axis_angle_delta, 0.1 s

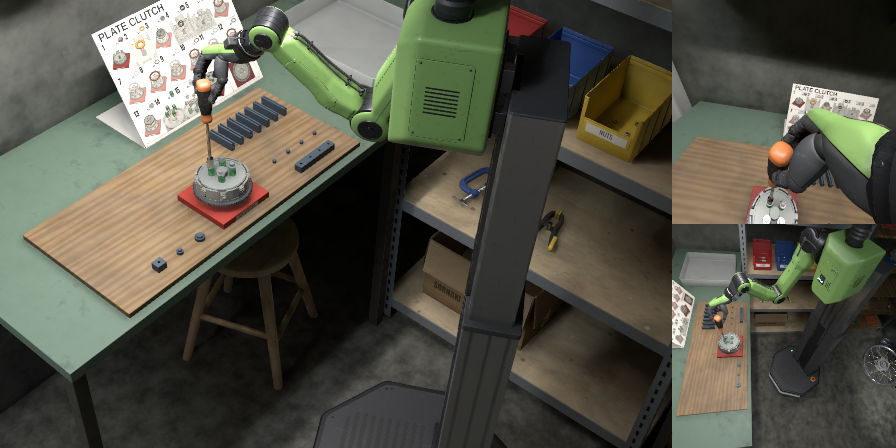R 547 -205 1162, 25 30 -92, 76 -65 -1, 25, tips 14 24 124, 22 66 126, 6 63 124, -10 43 56. Base. Camera -8 1325 2317, 12 -72 -69, -98 -20 4

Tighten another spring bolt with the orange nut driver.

position: 0.1 0.2 0.0; rotation: 0.53 -0.69 -0.49 1.4; gripper: 1.0; thumb: 0.5 3.4 -1.3; index: -0.2 -2.2 -0.8; middle: 0.0 -1.1 -0.4; ring: 0.0 0.0 0.0
base: 0.0 0.0 0.0
